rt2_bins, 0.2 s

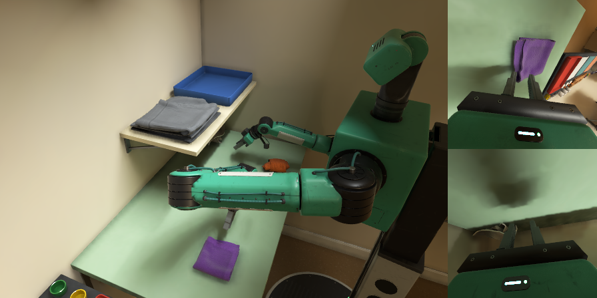R 679 -325 83, 66 12 -74, -17 99 1, 32. L 435 183 89, 0 60 -80, -18 79 59, 26. Base. Camera 63 836 953, 43 -71 -56, -85 -53 2

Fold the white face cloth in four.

0 145 125 121 129 123 128 180 128 128 128 128 128 128 195 128 128 128
